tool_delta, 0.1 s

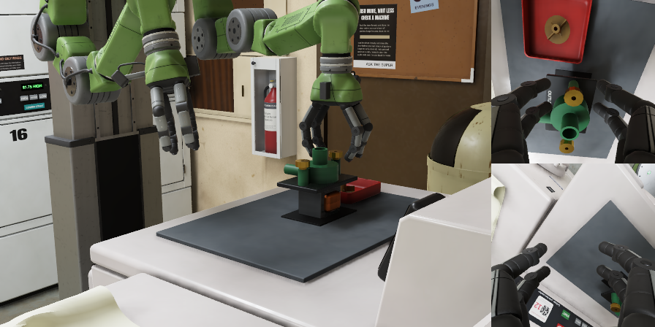R -110 200 1060, 18 95 -25, 1 25 97, 68, tips 18 -42 147, 18 42 147, -18 42 146, -18 -42 147. L 167 255 1239, 0 100 0, 80 0 -60, 60, tips 18 38 146, 18 -38 147, -18 -39 146, -18 38 147. Base. Camera 378, 0 22 98, 100 2 0

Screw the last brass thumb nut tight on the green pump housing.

R500500500500500500501t500499500m500501500r500499500 L501500498500500500501t500500500i500499500m500500500r500500500 B500500500
